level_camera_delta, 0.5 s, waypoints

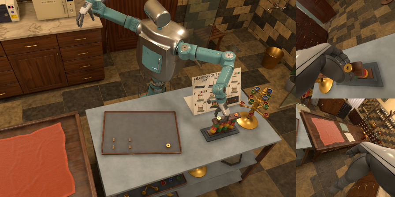R -362 967 1536, 0 100 0, -65 0 -76, 96, tips 15 -12 123, 21 106 124, 4 106 125. L 560 1286 991, -11 99 9, -75 -14 65, 30, tips 15 -25 125, 24 -69 125, 7 -69 125. Base. Camera 2281, 5 75 66, 100 -7 0

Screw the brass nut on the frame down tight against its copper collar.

R500500500 L500501501500391499501t500501500i500500500m500501500 B500500500
